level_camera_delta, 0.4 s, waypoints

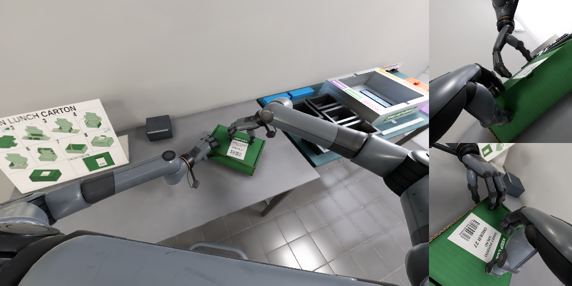R 120 542 443, 1 100 1, -94 0 35, 72, tips 17 3 124, 28 90 125, 6 91 124, -16 90 121. L -5 575 408, 45 72 53, -47 69 -55, 44, tips 17 -17 124, 26 -77 124, 6 -78 125, -15 -77 121. Base. Head 8 52. Camera 1444, 0 79 62, 100 0 0

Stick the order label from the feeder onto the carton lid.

R499507499500500500499t500500500i500501500m500500500r500500501 L500503501499500500496t500500499i500500501m500506499r500500500 B500500500
